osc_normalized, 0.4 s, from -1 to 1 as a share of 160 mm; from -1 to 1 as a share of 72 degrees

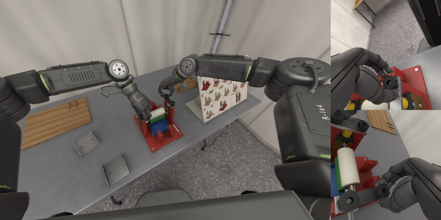R 560 -53 926, 0 -3 -100, 38 92 -2, 16, tips 5 25 103, 21 53 105, 6 55 104, -8 34 53, -17 33 47. L 438 66 928, 0 0 -100, 66 75 0, 31, tips 12 -17 104, 20 -61 105, 5 -61 105, -8 -34 55, -17 -33 50. Base. Camera 130 -8 1327, 64 -6 -77, -9 -100 0

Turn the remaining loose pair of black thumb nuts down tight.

[0.009, 0.003, -0.005, 0.003, 0.003, -0.557, 1.00, -0.015, -0.087, 0.048, 0.012, 0.043, 0.018, 0.004, 0.041, 0.016, 0.001, -0.001, -0.007, -0.004, 0.000, -0.007, 0.004, 0.004, -0.002, 0.000, 0.000, 0.000, 0.24, 0.000, 0.000, 0.000, 0.000, 0.000, 0.000, 0.000, 0.000, 0.000, 0.000, 0.000, 0.000, 0.000, 0.000, 0.000, 0.000, 0.000, 0.000]
